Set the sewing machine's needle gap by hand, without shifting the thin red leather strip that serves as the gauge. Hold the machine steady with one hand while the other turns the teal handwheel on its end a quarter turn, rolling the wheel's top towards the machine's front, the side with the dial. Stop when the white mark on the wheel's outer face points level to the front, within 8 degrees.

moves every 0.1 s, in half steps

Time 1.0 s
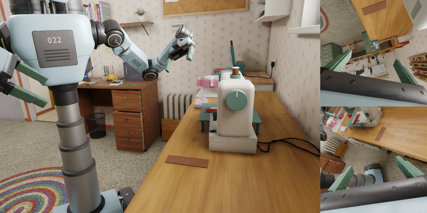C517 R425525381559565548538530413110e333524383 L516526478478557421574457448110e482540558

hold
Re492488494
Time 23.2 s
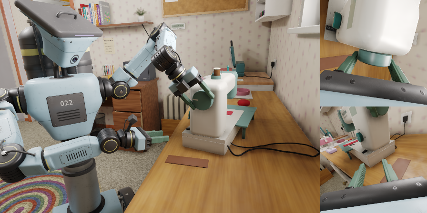C517 R500588440590515540541500409044e379584396 L536557440563578500570443456076e503495512

R486500495e486502492 L525498544
Re497500498 L520498531
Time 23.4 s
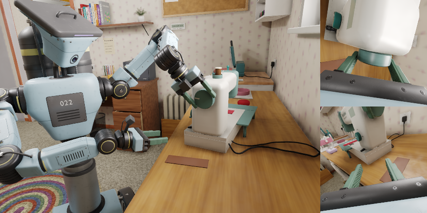C517 R498588439590515540540500408060e377585395 L539557444563578500570443456076e505498517

L521498508502494497500
L526498487502492497500
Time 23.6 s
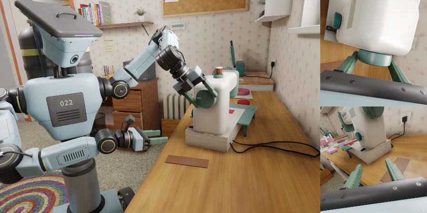C517 R498588439590515540540500409060e377585395 L541557445563577503571444457076e505498517

L544498472501486498500
L560498466501484498500e519516448
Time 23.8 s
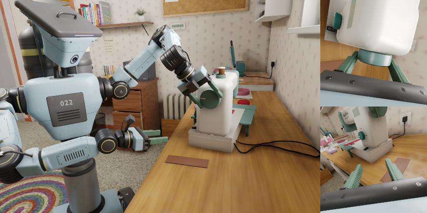C517 R498588439590515540540500409060e377585395 L546557442563578507574444462076e505497512

L569498468500482497500e524522448
L574496474498482496500
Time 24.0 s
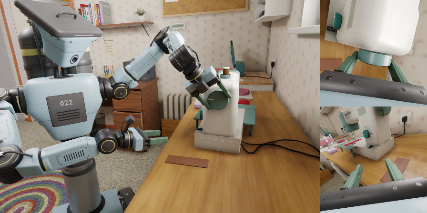C517 R498588439590515540540500409060e377585395 L553557439562578512576444467076e508500506

L574496478498484496500
R500502500 L571496479498484496500e518528454
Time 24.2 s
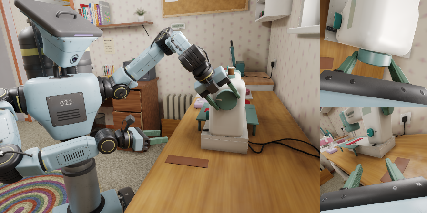C517 R498588439590515540540500409060e377584395 L558557437561578515578444472076e508501500

L559496482500488497500e517528465
L541496490500492497500
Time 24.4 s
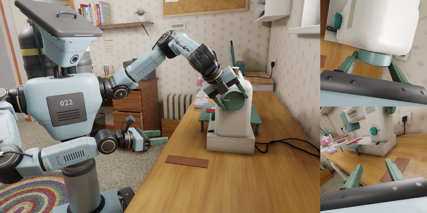C517 R498588439590515540540500409060e377585395 L565557435560578519580444477076e510504496

L522496496
R500500500
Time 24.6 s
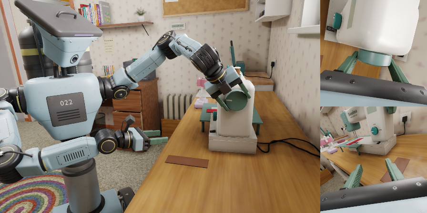C517 R498588439590515540540500409060e377584395 L566557435560577520580444478076e510505494

hold
L503496500
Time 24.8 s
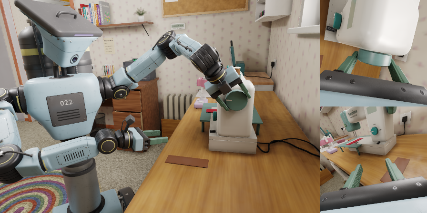C517 R498588439590515540540500409060e377584395 L566557435560577520580444478076e510505494

hold
hold
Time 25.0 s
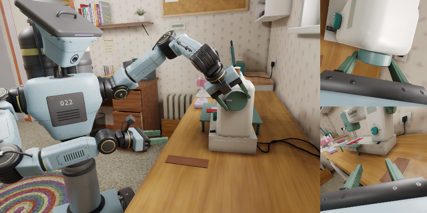C517 R498588439590515540540500409060e377584395 L566557435560577520580444478076e510505494

hold
hold
L501496498
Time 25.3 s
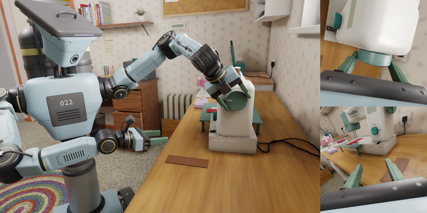C517 R498588439590515540540500409060e377584395 L566557435560577520580444478076e510505494

L498496499500502497520
hold
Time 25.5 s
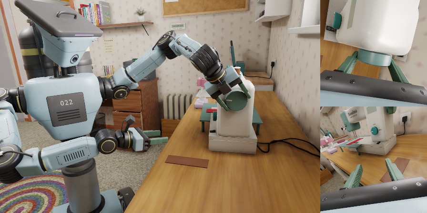C517 R498588439590515540540500409060e377584395 L566557435561577520579443478076e510505495

hold
hold
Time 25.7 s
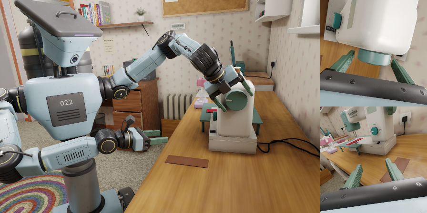C517 R498588439590515540540500409060e377584395 L566557435561577519579443478096e510504495

hold
hold
hold
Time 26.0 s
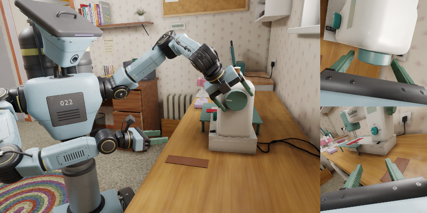C517 R498588439590515540540500409060e377584395 L566557435561577519579443477096e510505495

L492494487500500500514e501506491
L484482474e501508481
